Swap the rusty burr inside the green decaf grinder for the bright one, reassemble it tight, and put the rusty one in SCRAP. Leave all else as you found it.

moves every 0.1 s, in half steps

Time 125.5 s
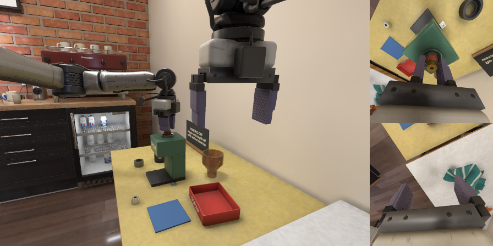C513 R517516317500600504598499521094e529485236 L483544412500600500553500585028e401501404

L500500500501612502500
L502500499500612500500
L500498500500612500500
L500498500500612500500
L500500500500612500500
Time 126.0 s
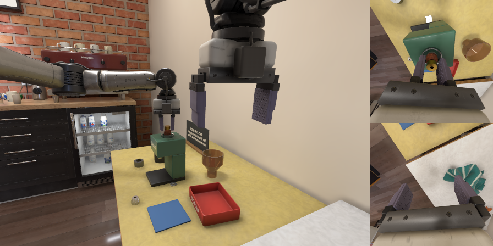C513 R517516317500600504598499521094e529485236 L483544412500600500600500497028e402500404

L500502500500612500500
L500500500500610500500
L500500500501610502500
L500500500501612502500
L500500500500612500500e501490502
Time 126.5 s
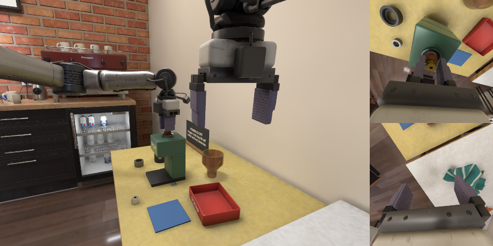C513 R517516317500600504598499521094e529485236 L483544412500600500547500412028e402500404

L500500500500612500500
L498500501500612500500
L500500500500610500500
L500500500500610500500
L500500500501612502500
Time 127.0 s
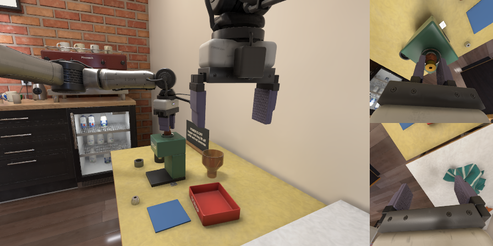C513 R517516317500600504598499521094e529485236 L483544412500600500448500415028e401498404

L501500502501612502500
L503498501500612500500
L500500500500612500500
L500500500501612502500
L500500500501612502500
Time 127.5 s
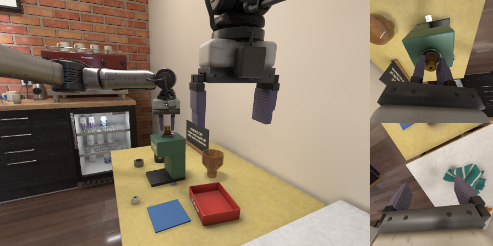C513 R517516317500600504598499521094e529485236 L483544412500600500400500503028e402498404

L500500500500610500500
L500500500500612500500e501490502
L500500500501612502500
L500500500501612502500
L499500498501604502500
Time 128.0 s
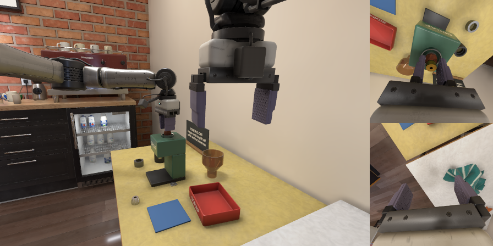C513 R517516317500600504598499521094e529485236 L483544412500600500452500588028e402497405

L499500498500564500500
L500500500500524500500
hold
L500500500500500500472
L500500500
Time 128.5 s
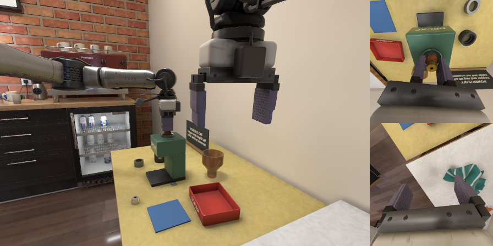C513 R517516317500600504598499521094e529485236 L483544412500600500480500598028e401496405

hold
hold
hold
hold
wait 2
L502500499500452500500
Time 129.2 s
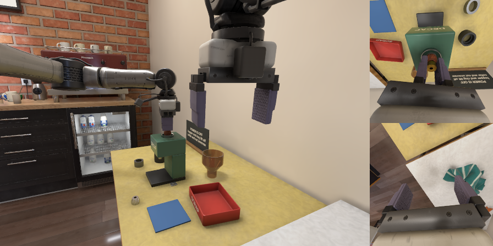C513 R517516317500600504598499521094e529485236 L483544412500600500480500598020e401496405

L502500499500406500500
L500500500499390498500
L500500500499388498500
L500500500499388498500
L500500500499388498500
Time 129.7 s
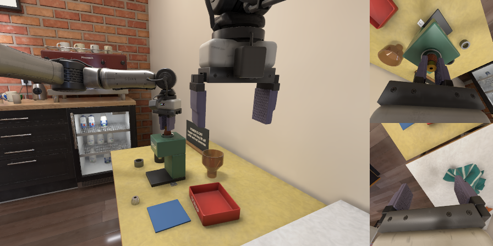C513 R517516317500600504598499521094e529485236 L483544412500600500408500539020e402498405

L500500500499388498500e498496501
L500500500499390498500
L500500500499388498500
L498500501499388498500
L498500501499388498500
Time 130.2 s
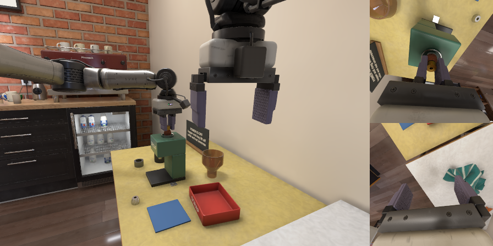C513 R518516317500600504598499521094e529485236 L483544412500600500420500440020e402498404

L498500501500388500500
L497500499500388500500
L497500499500388500500
L497500499500390500500
L497500499500388500500
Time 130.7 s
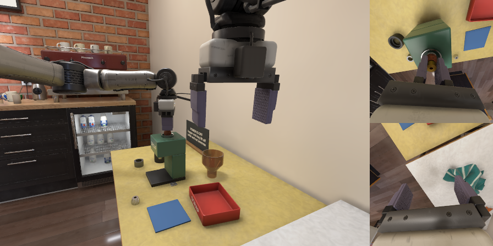C513 R518516317500600504598499521094e529485236 L483544412500600500512500401020e402499404

L497500499500388500500e498496501
L497500499500388500500
L497500497500388500500
L497500497499388498500
L497500497499388498500
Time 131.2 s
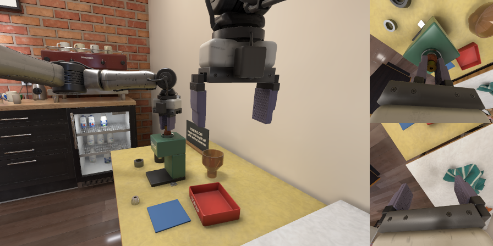C513 R518516317500600504598499521094e529485236 L483544413500600500592500461020e402500404

L499500496500388500500
L499502496500390500500
L499502496499390498500
L499502496499388498500
L499502496499388498500
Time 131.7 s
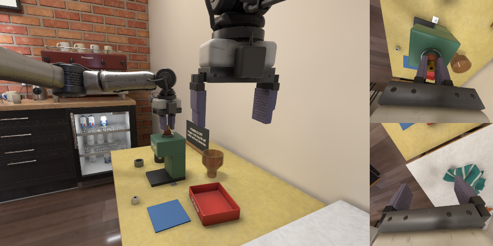C513 R517516317500600504598499521094e529485236 L483544413500600500580500560020e402501404

L499502498499388498500e500500500
L501502497500396500510
L501502497500434500508
hold
hold
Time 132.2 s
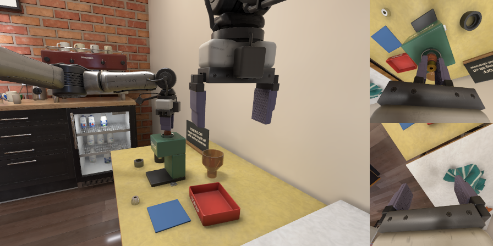C513 R517516317500600504598499521094e529485236 L483544412500600500522500598020e402502404

hold
hold
hold
hold
L500500500500546500500
L500500500500592500500
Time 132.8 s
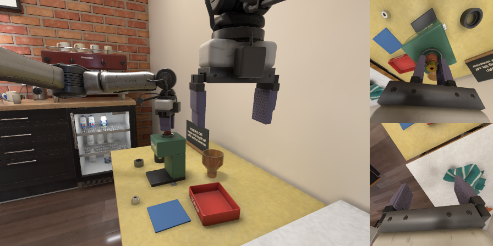C513 R517516317500600504598499521094e529485236 L483544412500600500535500594028e402502404

L498498501500610500500
L498498501501612502500
L500500500501610502500
L502500499500610500500
L500500500500612500500
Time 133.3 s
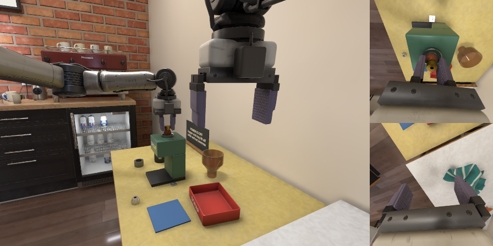C513 R517516317500600504598499521094e529485236 L483544412500600500598500518028e402501404

L500500500500612500500
L500500500500612500500
L500500500501612502500
L500500500501612502500e501490502
L500500500500612500500
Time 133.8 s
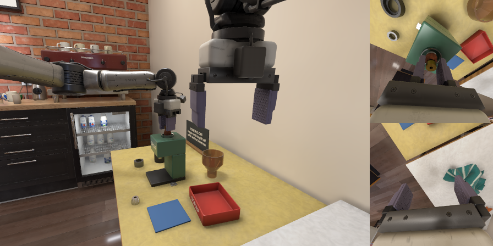C513 R517516317500600504598499521094e529485236 L483544412500600500564500423028e402500404

L499498503500610500500
L498500501501612502500
L500500500501612502500
L502500499500612500500
L500500500500612500500
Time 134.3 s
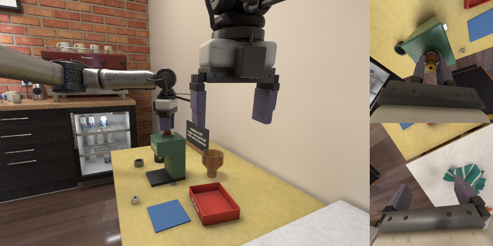C513 R517516317500600504598499521094e529485236 L483544412500600500466500406028e402499404

L500500500500612500500
L500500500501612502500
L500500500501612502500
L500500500500612500500
L500500500500612500500
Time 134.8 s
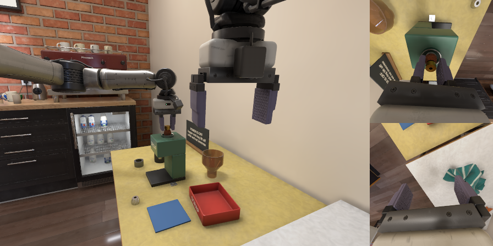C513 R517516317500600504598499521094e529485236 L483544412501600500402501482028e401498404

L500500500501612502500e503490501
L500500500501610502500
L500500500501610502500
L500502500499612503500
L500500500498612501500
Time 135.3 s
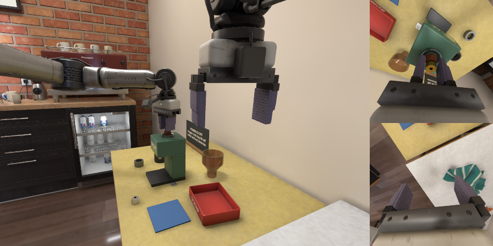C513 R517516317500600504598499521094e529485236 L483544412500600500435500576028e402497405

L500500500500604500500
L500500500500566500500
L500500500500522500500
hold
L500500500500500500472
hold
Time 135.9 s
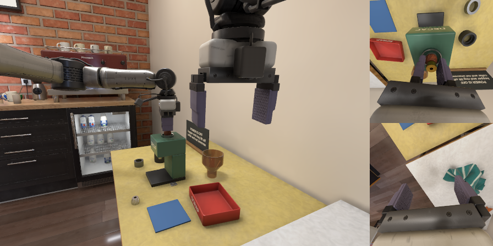C513 R517516317500600504598499521094e529485236 L483544412500600500480500598028e401497405

hold
hold
hold
hold
hold
hold
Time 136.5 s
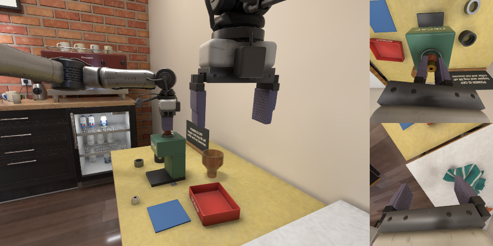C513 R517516317500600504598499521094e529485236 L483544412500600500480500598019e401497405

L502498499500484500500
L502496499500462500500
L500496500500432500500
L500496500500406500500
L500496500500394500500
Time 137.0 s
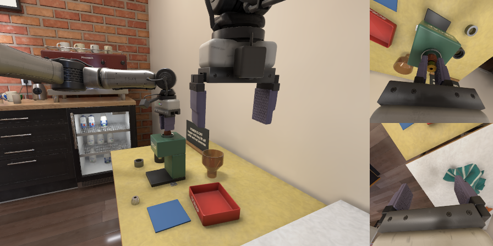C513 R517516317500600504598499521094e529485236 L483544412500600500430500571019e402497405

L500496500500392500500
L500496500500390500500
L500496500501390497500e496494501
L500496500501392497500
L500496500500392500500
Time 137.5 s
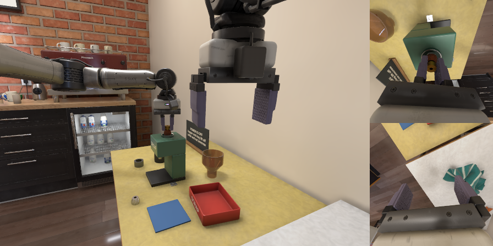C513 R517516317500600504598499521094e529485236 L483544412500600500403500477019e402497405

L498496501499390498500
L498496501499390498500
L498496501499392498500
L498496501500392500500
L497496499500390500500
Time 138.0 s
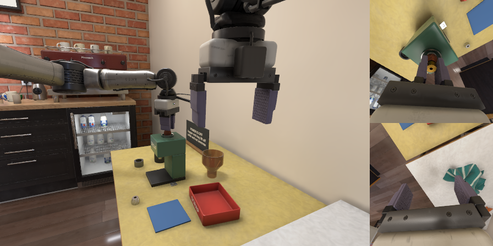C513 R517516317500600504598499521094e529485236 L483544412500600500468500405019e402499404

L497496499499392498500
L497498499499392498500
L497498499500390500500e498496501
L497498499500390500500
L497498497500390500500
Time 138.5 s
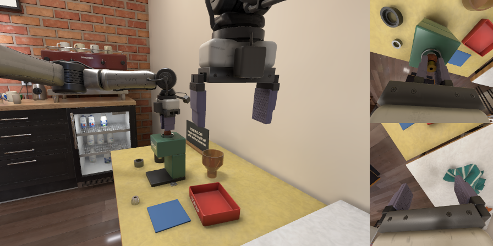C513 R517516317500600504598499521094e529485236 L483544413500600500564500424019e402499404

L497498497500392500500
L497498497500392500500
L497498497499392498500
L499498496499392498500
L499498496497390499500
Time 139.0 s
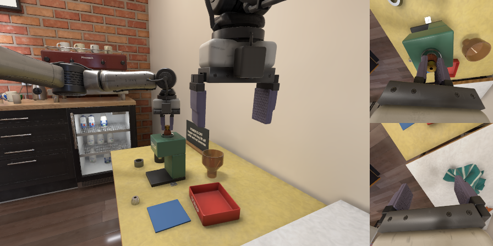C513 R517516317500600504598499521094e529485236 L483544413500600501599500514019e402501404

L499498496497392499500
L499498496499390498500e498498501
L499498496499392498500
L499498498499392498500
L501498497499398498510
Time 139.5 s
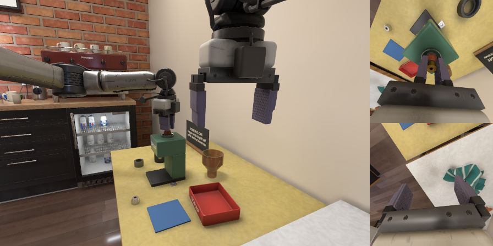C513 R517516317500600504598499521094e529485236 L483544412500600500540500592019e402501404

L501498497500436500509
L501498497500476500500
hold
hold
hold
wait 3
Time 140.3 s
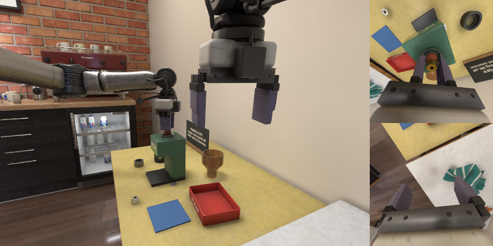C513 R517516317500600504598499521094e529485236 L483544412500600500522500598028e402502404

L500500500500544500500
L500500500500588500500
L500500500500604500500
L498500501500604500500
L498500501501606502500
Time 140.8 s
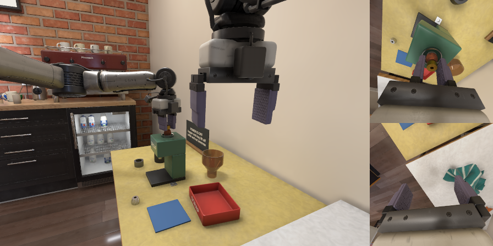C513 R517516317500600504598499521094e529485236 L483544412500600500580500560028e402501404

L500500500501606502500
L502500499500604500500
L500500500500604500500e501490502
L500498500500604500500
L500498500500604500500
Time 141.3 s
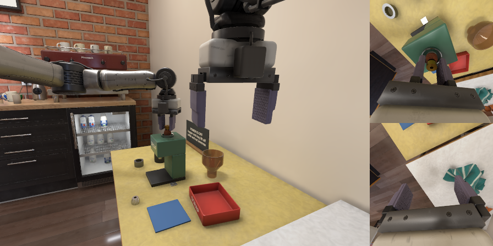C513 R517516317500600504598499521094e529485236 L483544412500600500594500467028e402500404

L500500500501604502500
L500500500501606502500
L500500500500606500500
L500500500500606500500
L498500501500604500500
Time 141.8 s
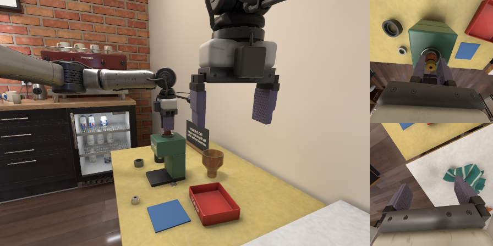C513 R517516317500600504598499521094e529485236 L483544412500600500524500403028e402499404

L500500500500604500500
L500500500501604502500
L500500500501604502500
L500500500500606500500
L501500502500604500500
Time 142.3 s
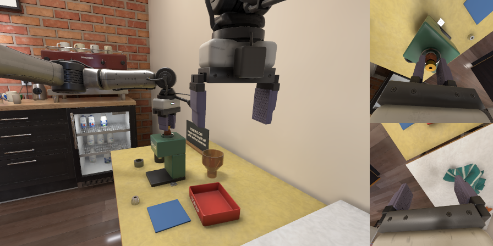C513 R517516317500600504598499521094e529485236 L483544412500600500433500426028e401499404

L500500500501604502500e503492501
L500500500501606502500
L500500500500606500500
L500500500500604500500
L500500500500604500500
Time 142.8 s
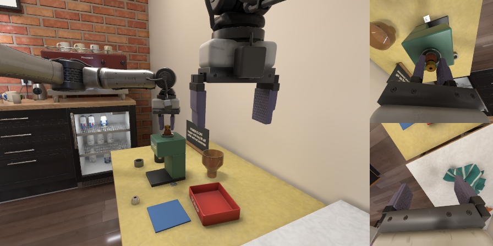C513 R517516317500600504598499521094e529485236 L483544412500600500401500514028e401497405

L500500500501598502500
L500500500501562502500
hold
L500500500500504500500
L500500500500500500472
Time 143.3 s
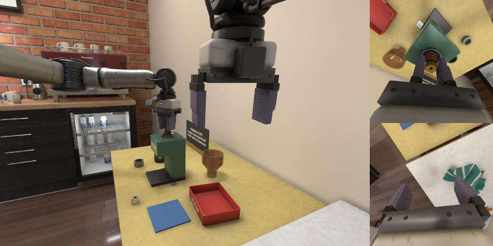C513 R517516317500600504598499521094e529485236 L483544412500600500419500558028e401497405

hold
hold
hold
hold
hold
hold
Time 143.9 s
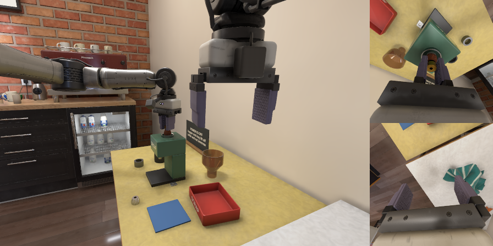C513 R517516317500600504598499521094e529485236 L483544412500600500418500558019e401497405

hold
L500496500500484500500
L500492500500462500500
L500492500499434498500
L500492500499408498500
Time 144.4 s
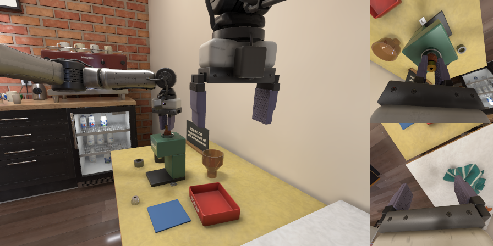C513 R517516317500600504598499521094e529485236 L483544412500600500403500525019e402498405

L500492500499396498500e498496501
L500492500499394498500e498496501
L498492501499394498500e498496501
L498492501499394498500
L498492501499392498500
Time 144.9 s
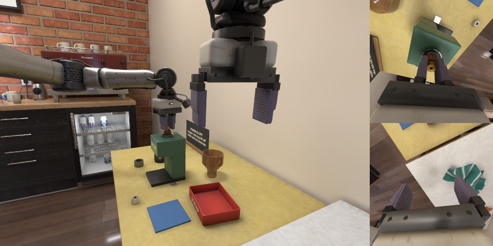C513 R518516317500600504598499521094e529485236 L483544412500600500426500433019e402498404

L498492501500392500500
L498492501500394500500
L497492499499394498500
L497492499499394498500
L497492499500392500500
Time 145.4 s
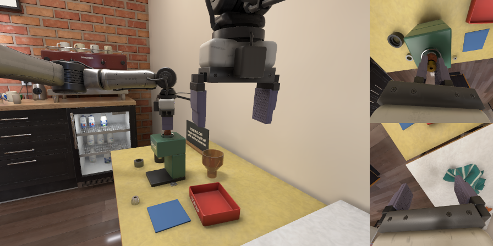C513 R518516317500600504598499521094e529485236 L483544412500600500515500401019e402499404

L497492499500392500500
L497492499500394500500e498496501
L497492497500394500500e496494501
L497492497500394500500
L497494497499394498500
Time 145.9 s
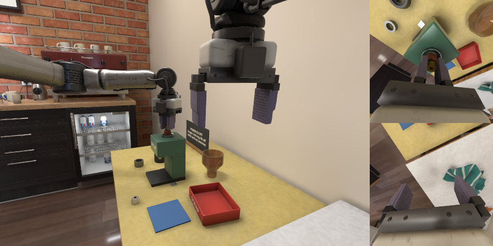C513 R518516317500600504598499521094e529485236 L483544413500600500591500458019e402499404

L497494497499394498500
L499494496498394501500
L499494496497392499500
L499494496499392498500
L499496498500392500500
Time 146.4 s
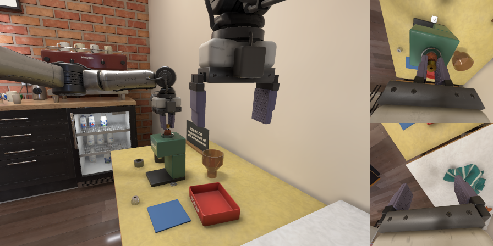C513 R517516317500600504598499521094e529485236 L483543412500600500584499554019e401500404

L499500498500394500500
L499500498499402498500e498498501
L499500498499438498500
hold
hold
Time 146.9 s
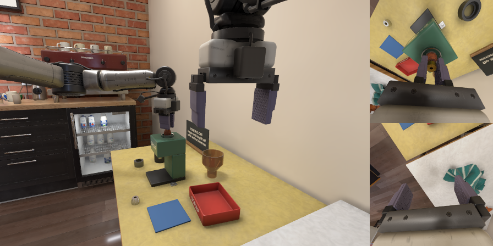C513 R517516317500600504598499521094e529485236 L483543412501600501542499591019e401501404

hold
L501482497
L505464494498504501500
L515460483500514500500
L527468466500526500500
L536482455500532500500
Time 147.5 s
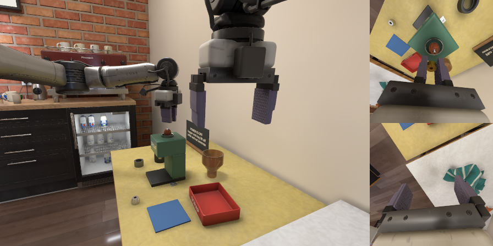C513 R517516317500600504598499521094e529485236 L486536408501600500551500586019e405499404

L539494450500536500500
L538502448500536500500
L536506447500536500500
L531514446500536500500
L527522445500536500500
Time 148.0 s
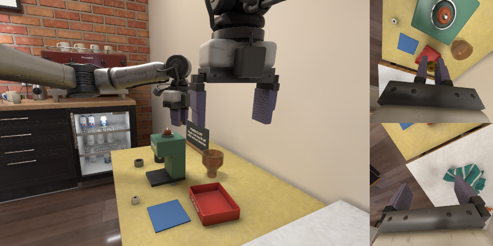C513 R517516317500600504598499521094e529485236 L496536394501600500577499564019e415502402

L521530447500538500500
L513538450500538500500
L505546455500536500500
L497548459500536500500
L490552463500536500500
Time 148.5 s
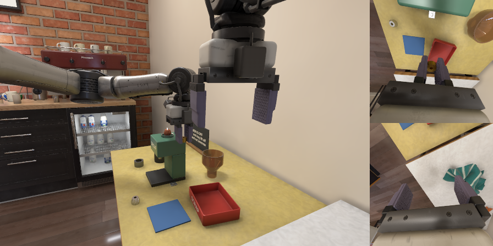C513 R517516317500600504598499521094e529485236 L498547381500600500594499534019e419507400

L489554466500536500500
L488554468500536500500
L487554466500536500500
L487554466500536500500
L487556466500536500500
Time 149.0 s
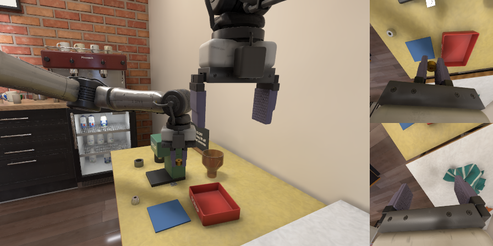C513 R517516317500600504598499521094e529485236 L495562372501600500600499500019e418513398

L484562463500530500500
L483570459500522500500e501522491
L482580457500512500500
L485582461
L492574473
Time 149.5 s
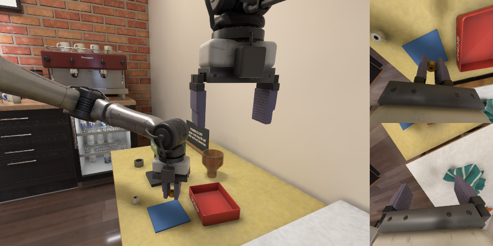C513 R517516317500600504598499521094e529485236 L491582361500600500598500483019e418521395

L496562489500500500500
L499544498
L499528503500500500516
L501512502
hold
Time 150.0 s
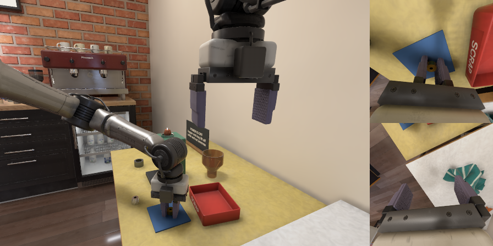C513 R517516317500600504598499521094e529485236 L490593360500600500598500483024e418526393

hold
hold
hold
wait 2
L500482500
L499460503
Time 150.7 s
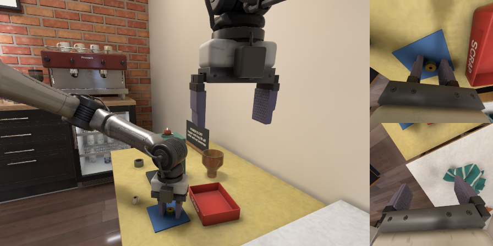C513 R517516317500600504598499521094e529485236 L490591360500600500598500483035e418525393

L500438513504504499500
L497424524508510499500
L494418542514516498500
L493418559518518496500
L494418567520520496500
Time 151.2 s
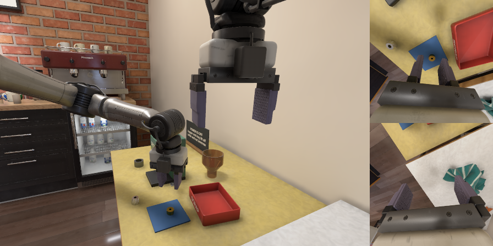C513 R517516317500600504598499521094e529485236 L489571368503599510596500473035e414515398

L494418567519522494500
L493418565518522492500
L493416565518520492500e466450517
L493416565518520492500e463450516
L494418567518520492500e460456513
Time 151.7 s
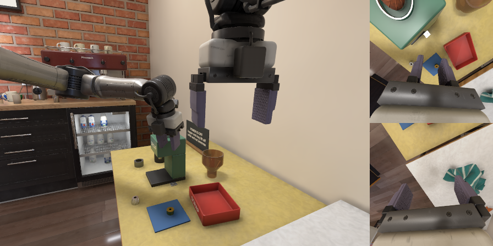C513 R517516317500600504598499521094e529485236 L488549386514596525589499454035e405502404

L494426573518522490500e457460509
L494434580518522490500
L492454587518520490500
L490474589515518489500
L493502571512514490500
